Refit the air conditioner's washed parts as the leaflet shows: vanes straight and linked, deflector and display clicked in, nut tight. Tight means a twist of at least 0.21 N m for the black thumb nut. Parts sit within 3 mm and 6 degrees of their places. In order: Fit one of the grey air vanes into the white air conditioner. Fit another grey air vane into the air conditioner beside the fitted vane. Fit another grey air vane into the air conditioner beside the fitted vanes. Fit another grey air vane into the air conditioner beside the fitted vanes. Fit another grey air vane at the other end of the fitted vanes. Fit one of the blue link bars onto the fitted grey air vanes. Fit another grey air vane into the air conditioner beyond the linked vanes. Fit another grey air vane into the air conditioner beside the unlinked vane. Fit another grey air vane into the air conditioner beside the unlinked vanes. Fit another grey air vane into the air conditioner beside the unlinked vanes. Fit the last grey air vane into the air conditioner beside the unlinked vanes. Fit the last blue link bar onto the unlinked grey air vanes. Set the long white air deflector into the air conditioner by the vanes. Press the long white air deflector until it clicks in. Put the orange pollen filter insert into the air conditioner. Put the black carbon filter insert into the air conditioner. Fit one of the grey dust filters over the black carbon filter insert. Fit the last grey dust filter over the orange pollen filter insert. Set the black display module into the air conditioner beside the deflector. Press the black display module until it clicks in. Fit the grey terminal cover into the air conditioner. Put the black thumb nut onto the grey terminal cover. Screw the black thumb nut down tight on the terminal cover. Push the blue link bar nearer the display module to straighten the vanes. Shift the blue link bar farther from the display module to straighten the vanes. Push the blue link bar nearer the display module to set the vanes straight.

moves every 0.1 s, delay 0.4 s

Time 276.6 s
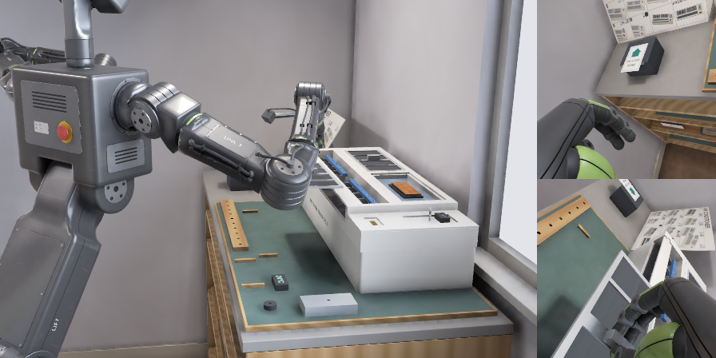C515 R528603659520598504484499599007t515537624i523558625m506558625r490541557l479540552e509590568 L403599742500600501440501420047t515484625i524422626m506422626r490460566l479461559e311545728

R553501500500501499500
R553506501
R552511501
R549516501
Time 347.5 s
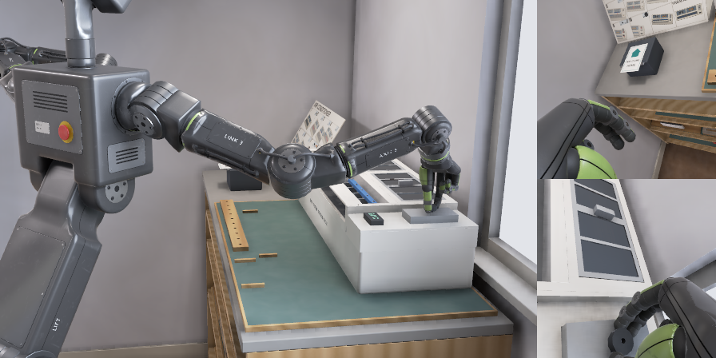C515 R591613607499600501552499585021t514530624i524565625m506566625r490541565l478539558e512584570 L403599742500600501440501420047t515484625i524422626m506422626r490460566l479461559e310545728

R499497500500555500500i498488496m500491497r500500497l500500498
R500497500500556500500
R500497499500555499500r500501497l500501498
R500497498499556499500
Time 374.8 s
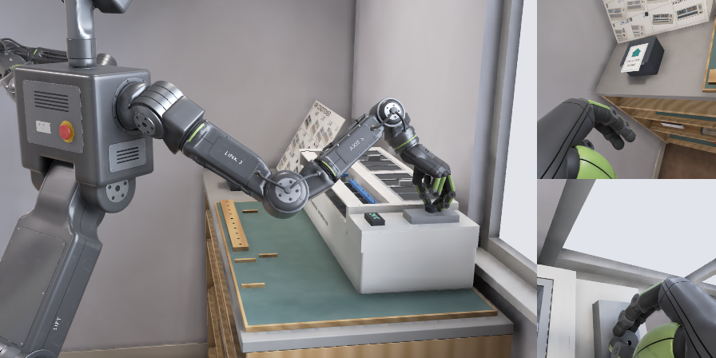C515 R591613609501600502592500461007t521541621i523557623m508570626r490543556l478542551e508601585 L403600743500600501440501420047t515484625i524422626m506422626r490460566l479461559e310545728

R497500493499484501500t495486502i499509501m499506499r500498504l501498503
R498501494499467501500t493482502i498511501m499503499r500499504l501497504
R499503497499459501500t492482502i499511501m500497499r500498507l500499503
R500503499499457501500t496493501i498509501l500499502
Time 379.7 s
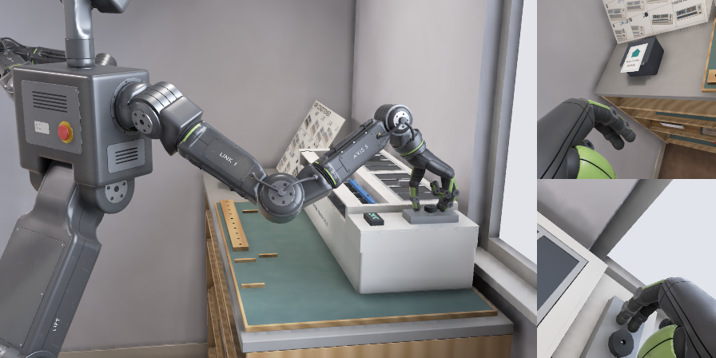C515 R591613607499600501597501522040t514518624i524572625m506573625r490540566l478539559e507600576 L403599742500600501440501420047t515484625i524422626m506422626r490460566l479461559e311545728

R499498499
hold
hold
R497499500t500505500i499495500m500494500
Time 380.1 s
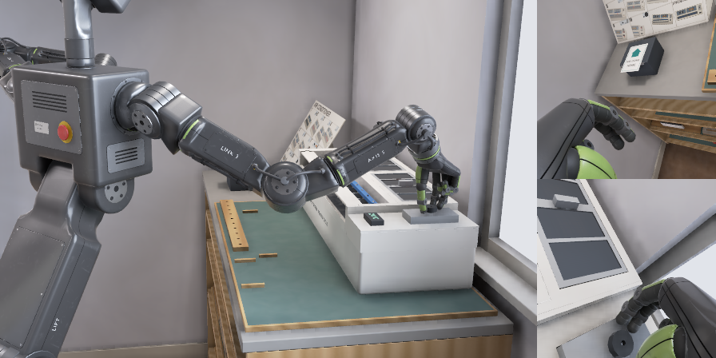C515 R591613607499600501569500573036t515521624i524572625m506572625r490540566l478539559e509594573 L403599742500600501440501420047t515484625i524422626m506422626r490460566l479461559e311545728

R497501500t500511500i499489500m500488500
Rt500511500i500489500m500488500
Rt500505500i500495500m500499499
R498499499t502515495i499496498m499493496r500500498l501500499
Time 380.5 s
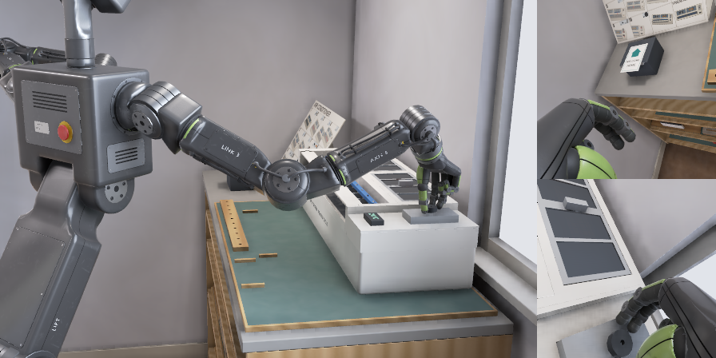C515 R591613607499600502567499575036t515521624i524572625m506572625r490540566l478539559e510593573 L403599742500600501440501420047t515484625i524422626m506422626r490460566l479461559e311545728

R498499499500504500500t504532486i497488495m499484492r500500497l501500497
R498499500500523500500t504534484i498485494m499482492
R499498500499544500500t504531487m499481492r500500497l501500497
R500498500499554500500t504533485i497483494m499478491r500500497e493518509
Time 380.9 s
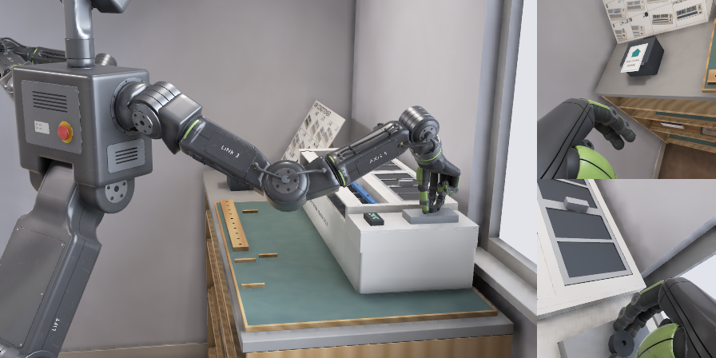C515 R591613607499600502567499575022t515528625i524564626m507566626r490540566l478539559e510593573 L403599742500600501440501420047t515484625i524422626m506422626r490460566l479461559e311545728

R501497499500552499500t509537481i496483493m499474488l500500498
R500497498500533499500t513541477i496481492m499472486r500500497l500500498
Rt517541478l500500498
R499497497500503500500t519540478r500501497l500501498
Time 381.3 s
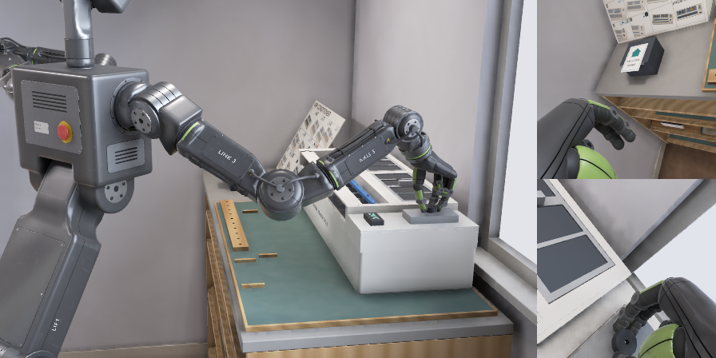C515 R590613607499600501592501540018t510532623i525561624m506567626r490540562l479539556e507598572 L403599742500600501440501420047t515484625i524422626m506422626r490460566l479461559e311545728

Rl500501498
R499497499t518538479m500475487r500501498
R499497499499504500500t518536482i494483493m499476488r500501498l500501499
R499497499499523501500t519535483m501477489
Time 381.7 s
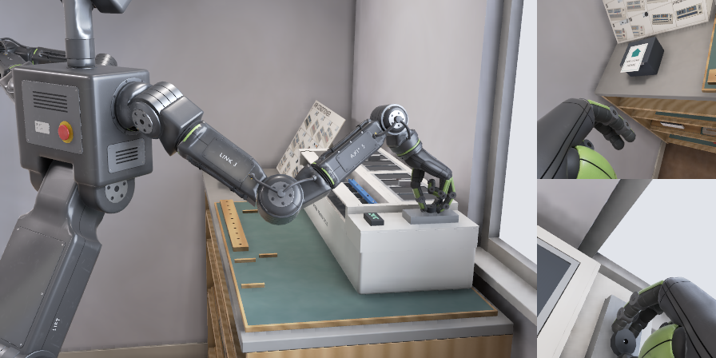C515 R590613607500600502600500501015t506533622i526560624m505565626r490540559l479540553e506601577 L403599742500600501440501420047t515484625i524422626m506422626r490460566l479461559e311545728

R500497499500540501500r500501499l500501499
R498496502500530500500t518534483m495479489r500502499
Rt519533484m496483491
R498496505500502500500t518532485m497488494
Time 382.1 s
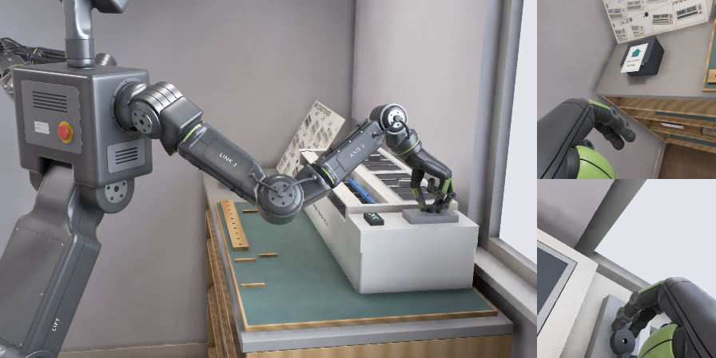C515 R591613606500600501600500494016t508533623i526563625m509565626r490541557l478541551e506601577 L403599742500600501440501420047t515484625i524422626m506422626r490460566l479461559e310545728

Rt519531485i497480492
Rm499489495
Rt515524490i497484494m499492496
R499496505501500500500t506508498i499495499m500497499
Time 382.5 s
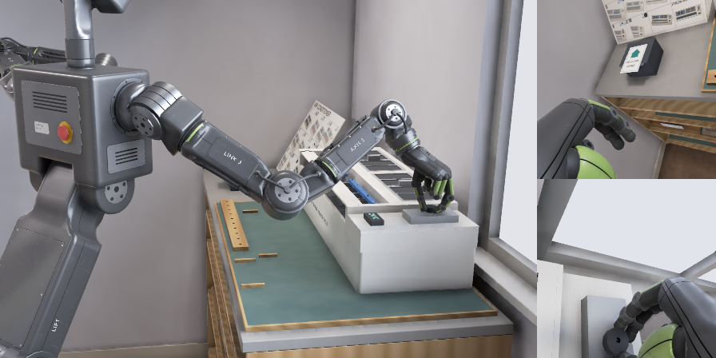C515 R591613605499600501592501460013t509533623i524564625m507558623r490543556l478542551e508601583 L404599742500600501440501420047t515484625i524422626m506422626r490460566l479461559e311545728

R499495505501501500500t500499500i500501500m500501500
Rt501497500i500503500m500503500
Rt502495500i500505500m500504500
Rt505489501i500509500m500510500r500498504l500499504
Rt506490501i500506500m500510500l500499503
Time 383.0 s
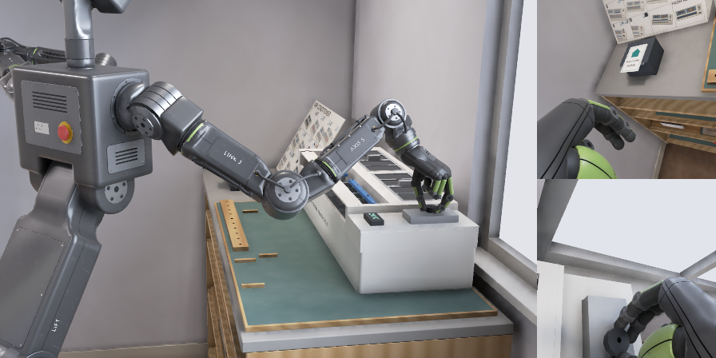C515 R591613605499600501591501459015t507532623i524565626m506560624r490543556l478542551e509601583 L403599742500600501440501420047t515484625i524422626m506422626r490460566l479461559e310545728

Rt505495501i500501500m500509500r500498507l501498505
Rm500502500l500500503
Rl500501503
Rr500500502l500500502
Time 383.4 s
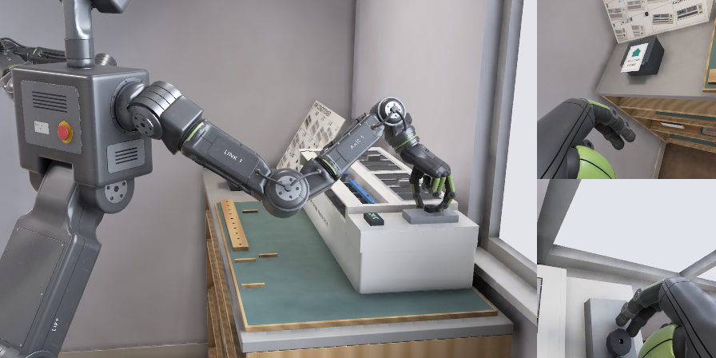C515 R591612607500600501591501459032t511524623i524573626m506569625r490542558l478541553e509600584 L403599743500600501440501420047t515484625i524422626m506422626r490460566l479461559e310545728

R499499500500497500500m500499501r500500502l500500502
R499499500500483500500r500500502
R498500499500467500500m500499500l500500501
R498499499500459500500l501499501
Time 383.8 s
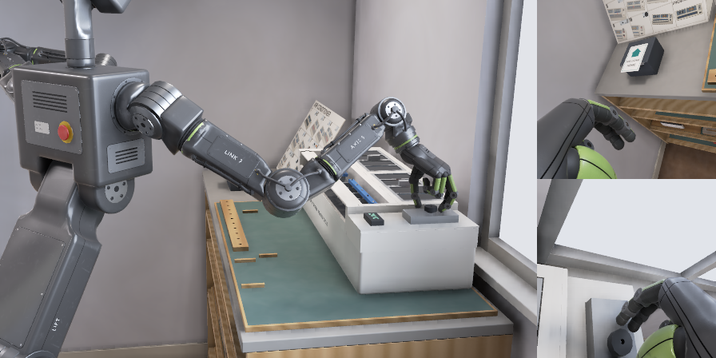C515 R591613607499600501591501459037t514521624i524572626m506573625r490540563l478541557e509600584 L403599742500600501440501420047t515484625i524422626m506422626r490460566l479461559e311545728

R499498499501458500500
R499498499501459500500
R499499500501459499500
R499498500501458499500
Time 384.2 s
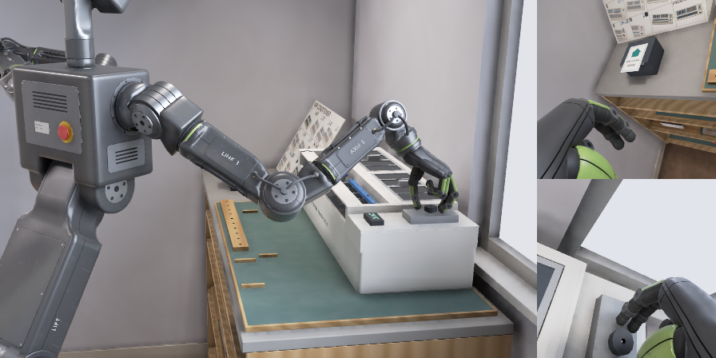C515 R590613607499600501600501491036t514521624i524572626m506572625r490540566l478540559e507601579 L403599742500600501440501420047t515484625i524422626m506422626r490460566l479461559e311545728

R499498499501461500500
R499498498501476500500
R499498499501492499500
hold
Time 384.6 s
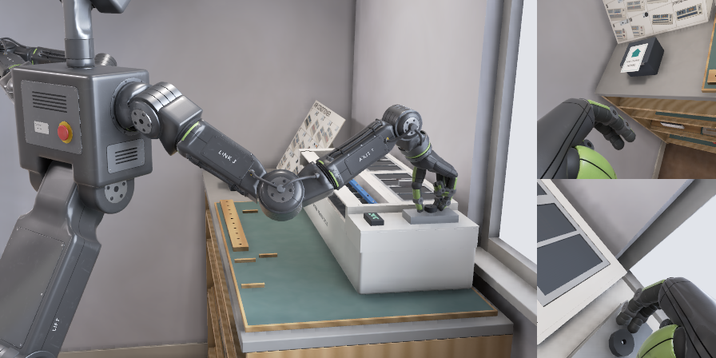C515 R590613607499600501586500551036t514521624i524572626m506572625r490540566l479539559e507598573 L403599742500600501440501420047t515484625i524422626m506422626r490460566l479461559e311545728

hold
R498499499499500500500t501505500i500493500m500494500
R498500499t501511500i500487500m500488500
Rt501511500i500488499m500488500
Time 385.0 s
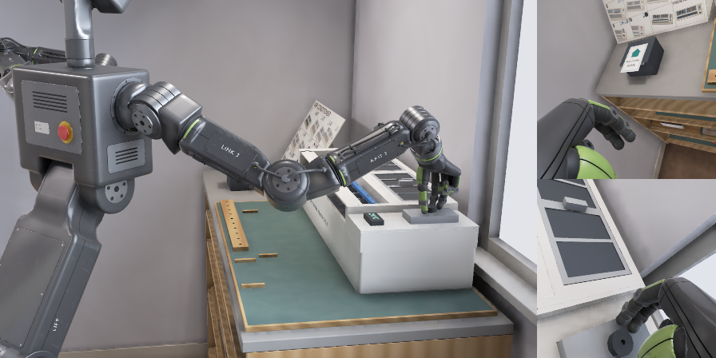C515 R591613607499600502567499574036t514521624i524572626m506572625r490540566l479539559e510593572 L403599742500600501440501420047t515484625i524422626m506422626r490460566l479461559e311545728

Ri500498499m500499499
Rt501510497i498494498m500495497r500500499
Rt503528489i497485495m499486493r500500497l500500498
Rt505541478i496476490m499478489
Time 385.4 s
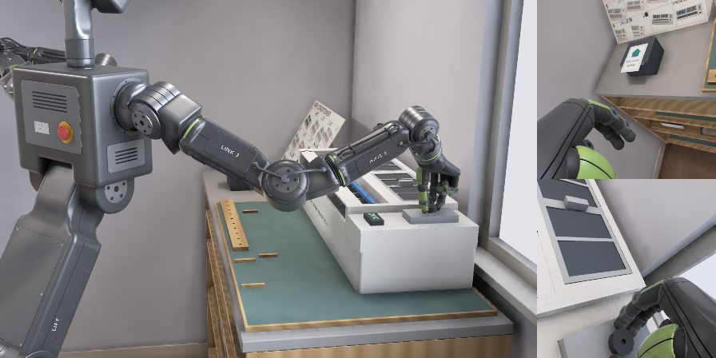C515 R591613606500600501567499575022t515528624i524565626m506566626r490540566l479539559e509593572 L403599742500600501440501420047t515484625i524422626m506422626r490460566l479461559e311545728

Rt506540478i496475489m499477488r500500497l501500497
Rt507542478i496473489m499475488r500500497
Rl501501498
Rt508542477r500500497l500500498
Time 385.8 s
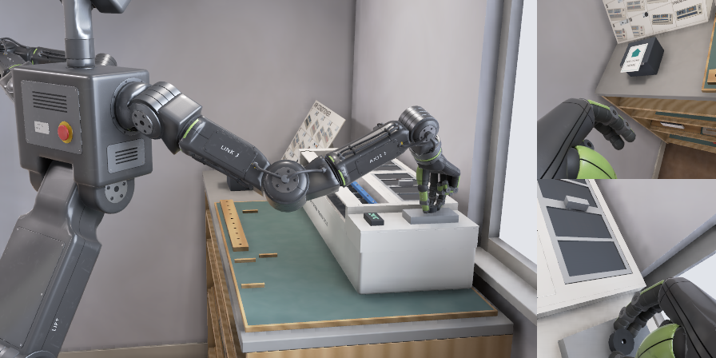C515 R590613606499600501567499575019t515531624i524564626m506565625r490540564l479540558e509593572 L403599742500600501440501420047t515484625i524422626m506422626r490460566l479461559e311545728

hold
R498499499500502500500t507540479i497477490m500478489r500500497l500500498
R499499499500512500500t507539481m500479490l500501498
R499498500500520500500t507538481i495479491r499501498l500501498
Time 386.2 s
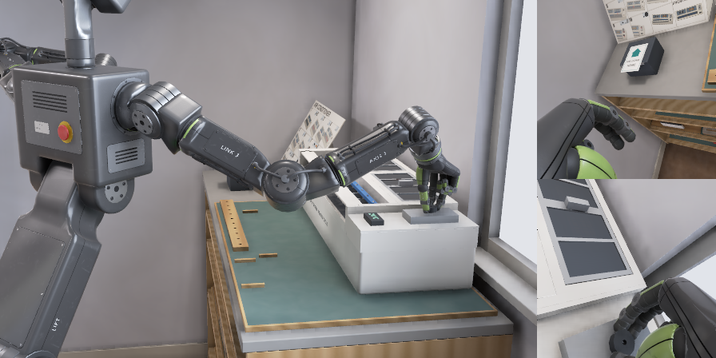C515 R590613607499600501566499575018t514530624i523562626m505564625r491540560l479540555e509593572 L403599742500600501440501420047t515484625i524422626m506422626r490460566l479461559e311545728

R499498501500515500500t507535483m504483492
Rt508534484i492481492m503483492r500501499l500501499
R499498500t509533485r500502499l500501499
R499498500500501500500t509532485m501482491
Rt510531486i495481492m502483492
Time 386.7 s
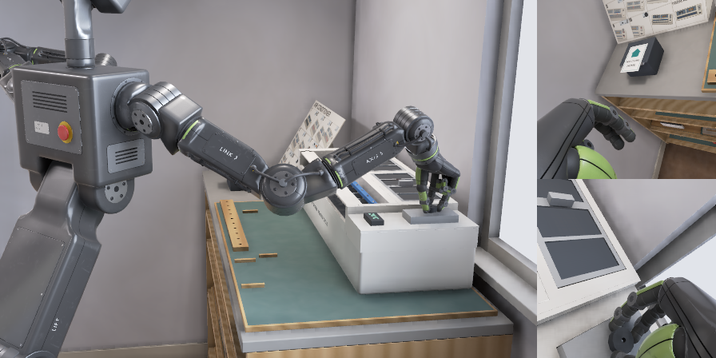C515 R591613606499600502577500563015t513531623i528561625m502562625r490540557l479541552e508595572 L403599742500600501440501420047t515484625i524422626m506422626r490460566l479461559e311545728

hold
R499498500500502500500
R498498501500511500500
R498498501500520500500t506532486i493481492
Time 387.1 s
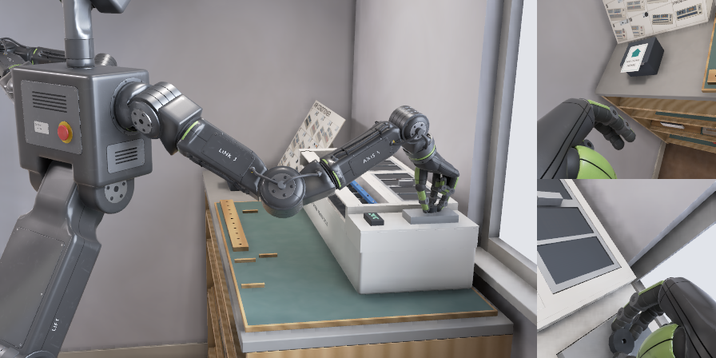C515 R590613606499600501580500560017t511531623i526562626m504563625r490542556l478542551e508596572 L403599742500600501440501420047t515484625i524422626m506422626r490460566l479461559e311545728

R498498501500515500500
R498498500499506500500
Rt511533485m499480491
hold
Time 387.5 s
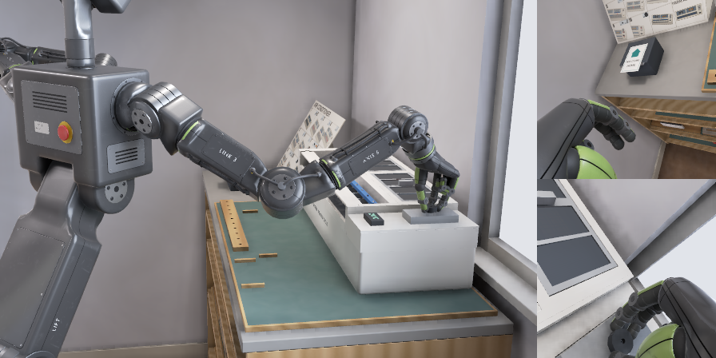C515 R591613606499600502585500553017t514530624i527561625m506564625r490543556l478542551e507597572 L403599742500600501440501420047t515484625i524422626m506422626r490460566l479461559e311545728

R498498500500502500500t511535484i495479491
R498498500500512500500
R498498500500520500500
R498498499500515500500t513536483
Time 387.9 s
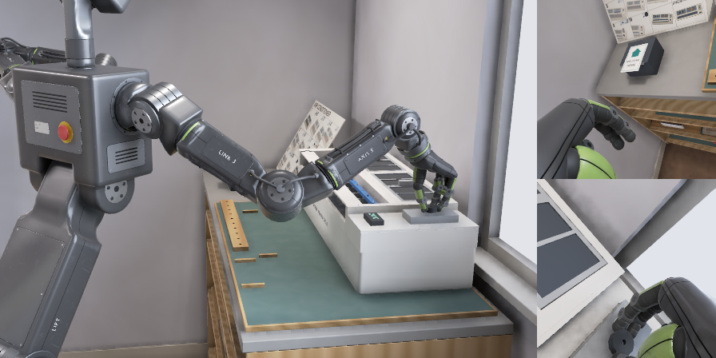C515 R591613607499600501591500541018t512530624i525562625m507564625r490543556l478542551e507598572 L403599742500600501440501420047t515484625i524422626m506422626r490460566l479461559e311545728

R498498499500507500500t515537482m499480490
hold
hold
R498498498499512500500
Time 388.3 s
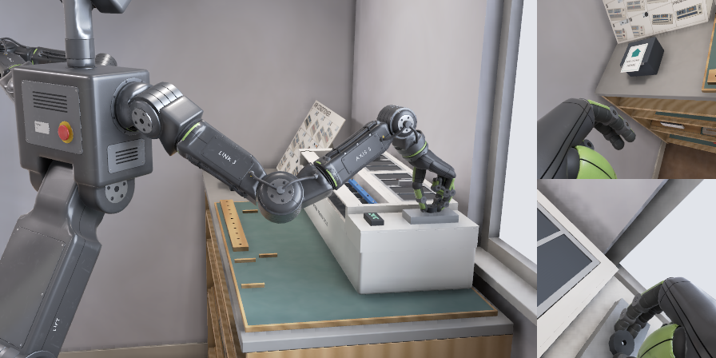C515 R591613607499600501596500527018t510530623i522563625m506564626r490543556l478542551e506599573 L403599742500600501440501420047t515484625i524422626m506422626r490460566l479461559e310545728

R498498498499522500500t517537482m500479490
R499498498500517500500
Rt520537481m498477489
hold
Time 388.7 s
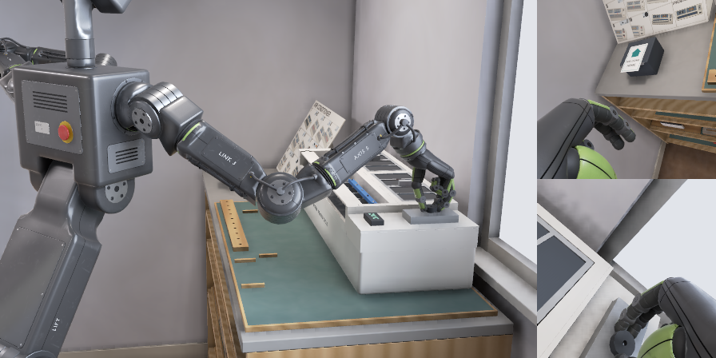C515 R591613607500600502598500522018t509530623i522562625m506565626r490543556l478542551e506600573 L403599742500600501440501420047t515484625i524422626m506422626r490460566l479461559e310545728

Rt520537482m496479490
R497498501500503501500i498476491m499483492
R497499501500513501500
R498499501499521500500
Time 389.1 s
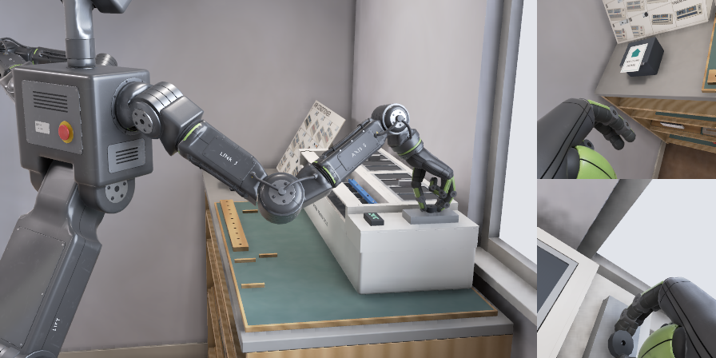C515 R591613607500600502600500502018t508530623i522563625m510565625r490543556l478542551e506600575 L403599742500600501440501420047t515484625i524422626m506422626r490460566l479461559e311545728

R498498504500516500500i500474490m501489495
Rt515534483m501496498
Rt513530485i500473489m501505503
Rt512525488i497477491m500501500
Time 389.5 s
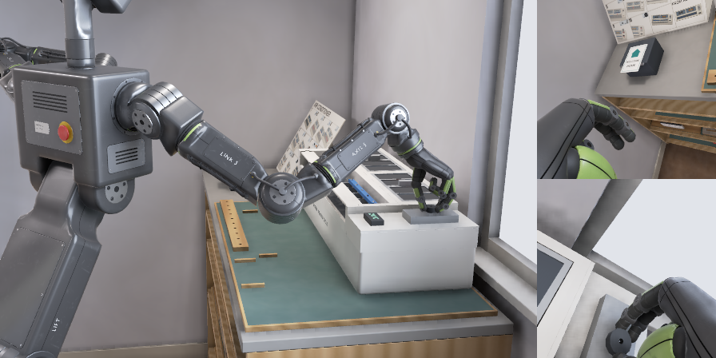C515 R591613605499600501600501494015t512531623i520565626m505558624r490543556l478542551e507600576 L403599742500600501440501420047t515484625i524422626m506422626r490460566l479461559e311545728

Rt509519493i495483494m500499499
Rt504507498i497495499
Rt501500500i500501500m500499500
Rt502498500i500503500m500502500
